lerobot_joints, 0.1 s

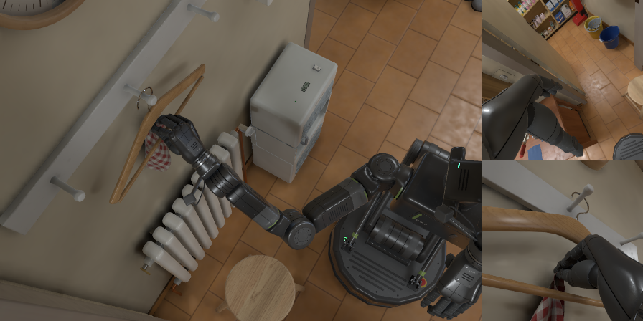R joints 100 23 38 71 79 24 -142, 372 -782 1375, -1 -99 -17, -24 -16 96, 0, tips 12 47 124, 21 50 126, 3 50 127, -12 47 121, -28 49 109. L joints 169 -8 -103 29 126 -115 41, 360 -27 1393, -9 0 -100, -100 0 9, 96, tips 15 12 123, 21 -106 124, 4 -106 125, -13 -107 122, -28 -104 102. Torso joints 192. Camera 661 -285 2447, -28 -22 -93, -52 85 -5
{"right_j1.pos": 99.8, "right_j2.pos": 23.2, "right_j3.pos": 38.5, "right_j4.pos": 71.1, "right_j5.pos": 78.6, "right_j6.pos": 24.1, "right_j7.pos": -141.6, "right_grip.pos": 0, "right_thumb_x.pos": 12.2, "right_thumb_y.pos": 46.7, "right_thumb_z.pos": 124.1, "right_index_x.pos": 20.9, "right_index_y.pos": 50.0, "right_index_z.pos": 125.5, "right_middle_x.pos": 3.1, "right_middle_y.pos": 50.1, "right_middle_z.pos": 126.6, "right_ring_x.pos": -12.3, "right_ring_y.pos": 46.9, "right_ring_z.pos": 121.2, "right_little_x.pos": -27.5, "right_little_y.pos": 48.9, "right_little_z.pos": 109.2, "left_j1.pos": 169.4, "left_j2.pos": -8.4, "left_j3.pos": -102.6, "left_j4.pos": 28.9, "left_j5.pos": 125.6, "left_j6.pos": -114.7, "left_j7.pos": 41.0, "left_grip.pos": 100, "left_thumb_x.pos": 15.0, "left_thumb_y.pos": 12.0, "left_thumb_z.pos": 123.1, "left_index_x.pos": 21.1, "left_index_y.pos": -105.6, "left_index_z.pos": 124.2, "left_middle_x.pos": 4.0, "left_middle_y.pos": -106.2, "left_middle_z.pos": 125.3, "left_ring_x.pos": -12.6, "left_ring_y.pos": -106.9, "left_ring_z.pos": 121.5, "left_little_x.pos": -28.2, "left_little_y.pos": -104.3, "left_little_z.pos": 102.2, "t1.pos": 192.4}

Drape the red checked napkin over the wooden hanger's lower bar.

{"right_j1.pos": 99.7, "right_j2.pos": 19.6, "right_j3.pos": 41.1, "right_j4.pos": 75.6, "right_j5.pos": 81.3, "right_j6.pos": 20.5, "right_j7.pos": -149.1, "right_grip.pos": 1, "right_thumb_x.pos": 18.9, "right_thumb_y.pos": 74.5, "right_thumb_z.pos": 110.4, "right_index_x.pos": 19.0, "right_index_y.pos": 32.8, "right_index_z.pos": 117.5, "right_middle_x.pos": 4.9, "right_middle_y.pos": 39.1, "right_middle_z.pos": 120.8, "right_ring_x.pos": -12.2, "right_ring_y.pos": 46.7, "right_ring_z.pos": 121.1, "right_little_x.pos": -27.7, "right_little_y.pos": 49.6, "right_little_z.pos": 109.2, "left_j1.pos": 169.4, "left_j2.pos": -8.4, "left_j3.pos": -102.6, "left_j4.pos": 28.9, "left_j5.pos": 125.6, "left_j6.pos": -114.7, "left_j7.pos": 41.0, "left_grip.pos": 100, "left_thumb_x.pos": 15.0, "left_thumb_y.pos": 12.0, "left_thumb_z.pos": 123.1, "left_index_x.pos": 21.1, "left_index_y.pos": -105.6, "left_index_z.pos": 124.2, "left_middle_x.pos": 4.0, "left_middle_y.pos": -106.2, "left_middle_z.pos": 125.3, "left_ring_x.pos": -12.6, "left_ring_y.pos": -106.9, "left_ring_z.pos": 121.5, "left_little_x.pos": -28.2, "left_little_y.pos": -104.3, "left_little_z.pos": 102.2, "t1.pos": 192.4}
